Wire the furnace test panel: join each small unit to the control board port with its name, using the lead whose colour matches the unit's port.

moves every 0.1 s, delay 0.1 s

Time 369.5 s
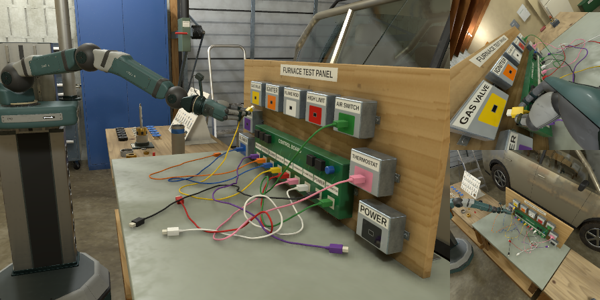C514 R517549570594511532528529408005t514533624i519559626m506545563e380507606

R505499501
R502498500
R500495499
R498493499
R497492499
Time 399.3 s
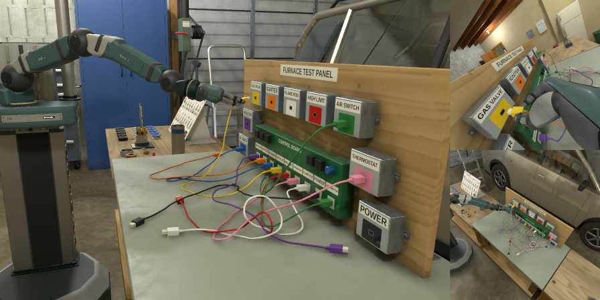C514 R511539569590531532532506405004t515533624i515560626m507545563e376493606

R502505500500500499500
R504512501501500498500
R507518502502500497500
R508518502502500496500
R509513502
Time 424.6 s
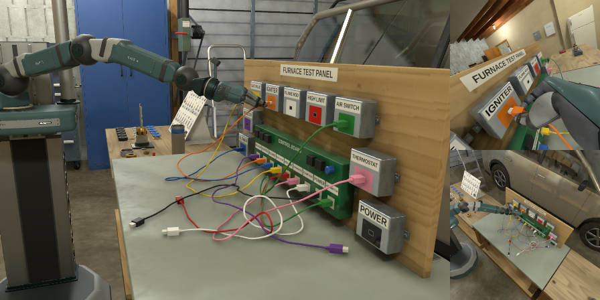C514 R526538541585541533537499407005t516533624i516561625m506545563e388500576

hold
R502499500
R503498501
R503497501
R503497502
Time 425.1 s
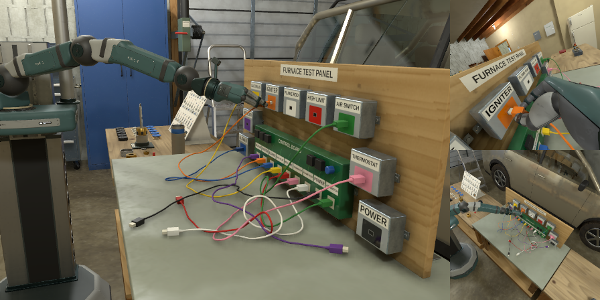C514 R527538541585541533537499407004t515534624i516561625m506545563e388501576

hold
R503499502t505516495
R504499503
hold
R503500504
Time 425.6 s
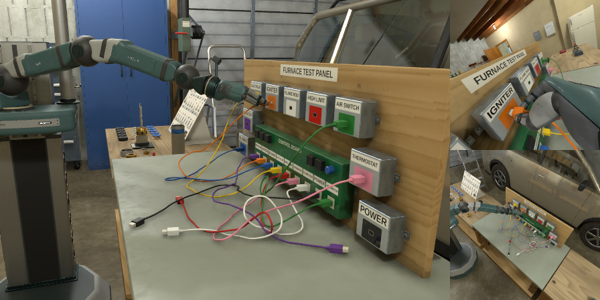C514 R527537541585541534537499407004t514534624i516561625m506545563e389501576

R503500505500499500500
R503500506
R503500506
R503500506
R503500506
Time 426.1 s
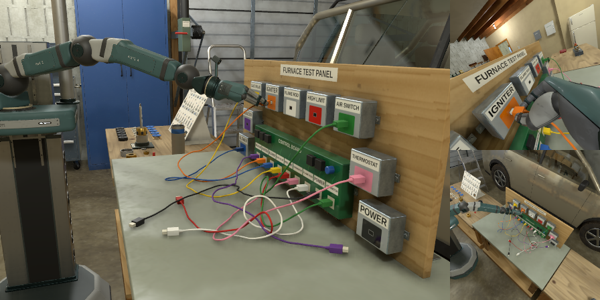C514 R527537542585541534538499407004t515534624i516561625m506545563e388500577

hold
hold
hold
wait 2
R503499507t504526489i505473488m500500501
R502498508t506539479i508461477
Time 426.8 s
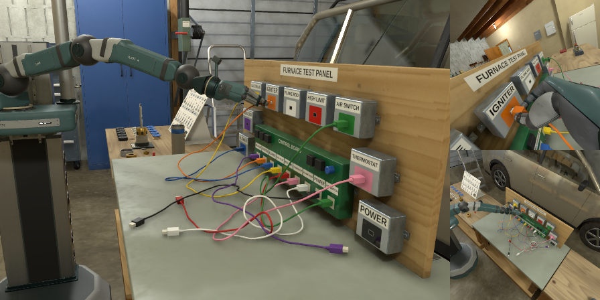C514 R527537542585541534538499407004t516534624i515561625m506545563e388500577

R502498508t506540478
Ri509460476
R504499508499499499500m500500499
R505499510
R506499511500499500500
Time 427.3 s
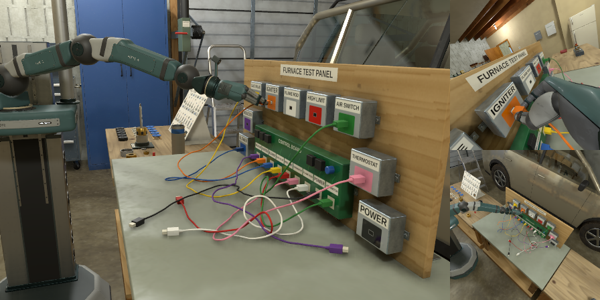C514 R527537543585541534538498408002t517536624i515562625m506545563e388500577

R507500512
R507501512500498500500
R508501514t505539477
R510501514
R510501514
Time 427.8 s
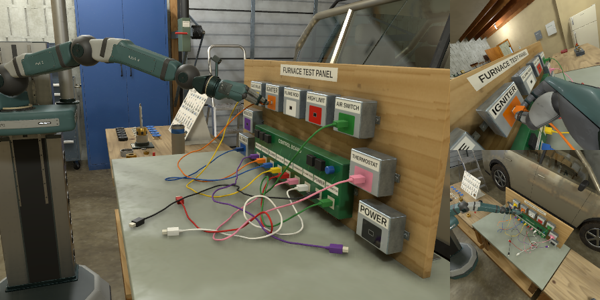C514 R528537543584541535538499408002t516537623i515563625m506545563e389501577

R510502515
R510503515
R510504513t506536479
R511503511
R511502510
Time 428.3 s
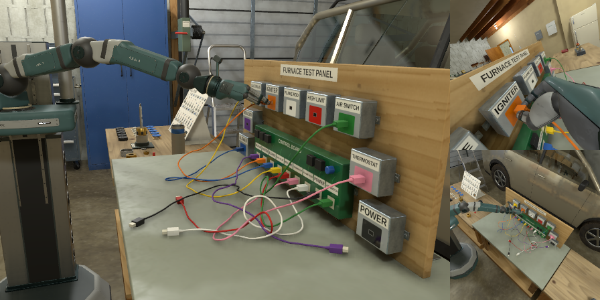C514 R529537544584541535539499408001t515539622i515565625m506545563e389502578

R508499509
R508500512
R508500514
R508502514
R508503513
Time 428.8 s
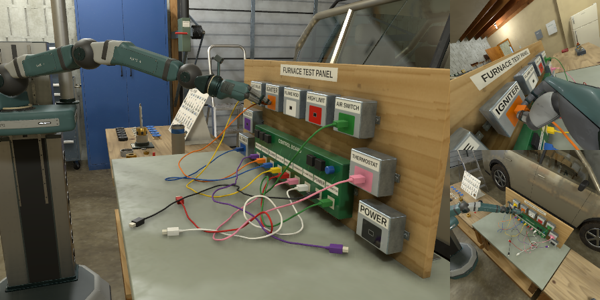C514 R529537544584541535539499408001t514540622i515566625m506545562e390503578

R506502510
R504501507
R501501504500500500500
R500500502
R500500503
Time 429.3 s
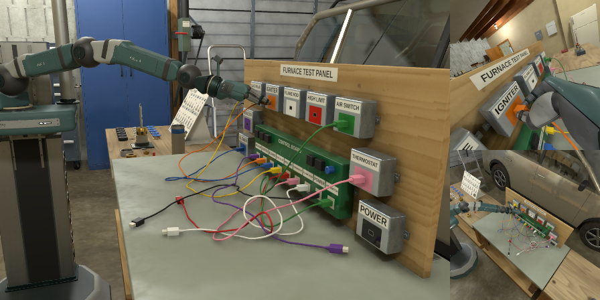C514 R529537544585541535538499408001t515539622i515565625m506545562e389501577

R500500503
R500500503
R500500502
Rt504528486i507465484
Rt501510497i502487497
R500499502t500499500i500502500
R498498502500500500500t500498499i500504500
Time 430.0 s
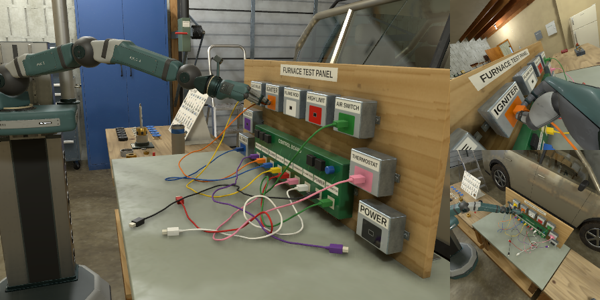C514 R528537544585541535538499408003t515537623i515565626m506545562e389501577

R496495502t500496499i500505500
R489489501t500490501i500504500m500499505
R481484499500501500500t500488502i500506500m500499506
R470483497m500500506
R461485494499502501500i500499500m500500506
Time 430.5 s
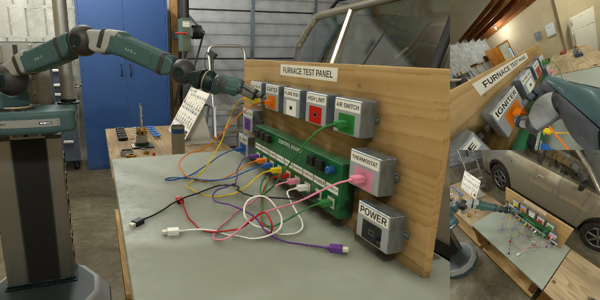C514 R521531543585541533537499407018t515526624i515574626m506544568e384488578

R454490490497502502500i500496500m500500506
R451496485494502504500
R455504479485499509500
R461510475476495515500
R469515472467490522500
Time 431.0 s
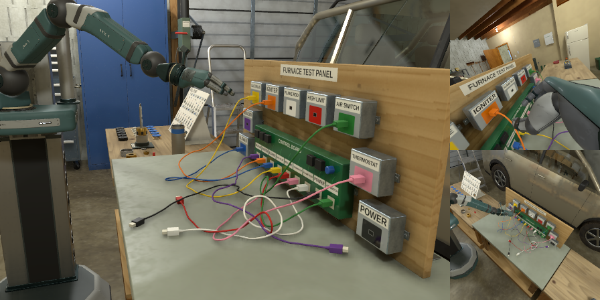C514 R497531534579556523539483409018t515524624i515570626m506544574e370469577

R475518470462486526500
R479520470460483528500
R479521469460481529500
R478522470461479530500
R478523470463477529500
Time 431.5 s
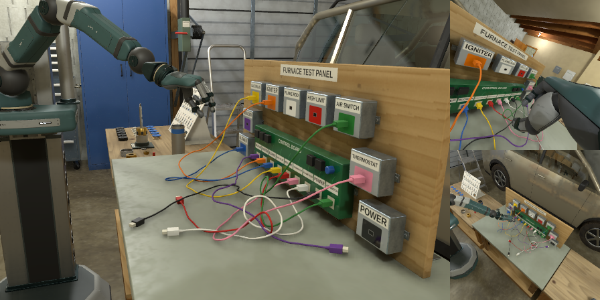C514 R484543517539591487577460450018t515524624i515570626m506544574e368470572

R480521473467478527500
R482519476472479524500
R486514482480484518500
R491509488487490511500
R495504494493495505500
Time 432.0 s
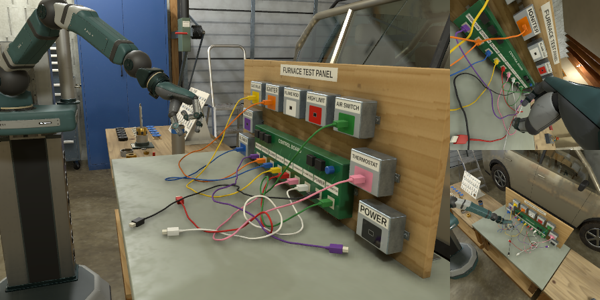C514 R475551505514588454598480493018t515524624i515570626m506544574e369473568

R498502498497498502500
hold
R500500499
hold
hold
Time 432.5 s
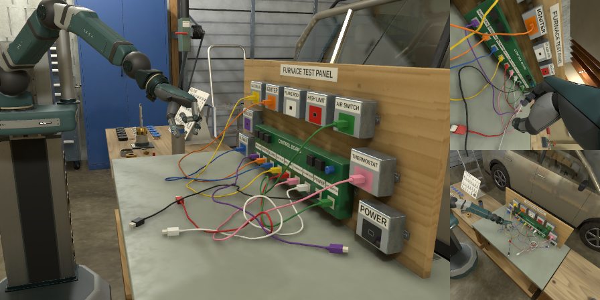C514 R474552504514587452598482495018t515524624i515570626m506544574e369473567

hold
B502500500
B508500500
B517500500
B527500500
B536500500
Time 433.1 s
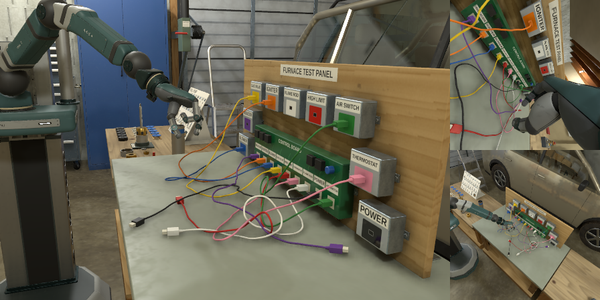C514 R476552498514587452598482495018t515524624i515570626m506544574e371473561

B544500500
B551500500
B557500500
B563500500
B567500501
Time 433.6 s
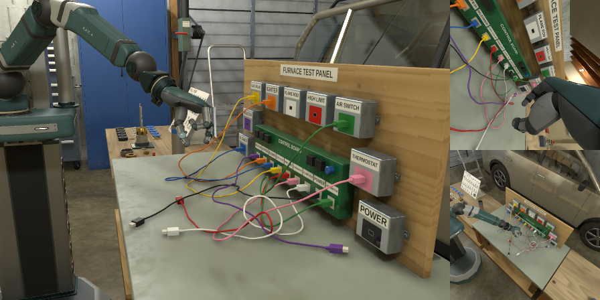C514 R485552472514587452598482495018t515524624i515570626m506544574e380473535

B570500501
B571500500
B572500500
B571500500
B569500500
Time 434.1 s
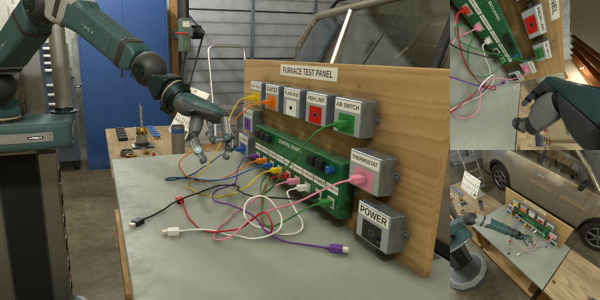C514 R496552440514587452598482495018t515524624i515570626m506544574e389473507

B566500500
B562500500
B556500501
B549500500
B541500500
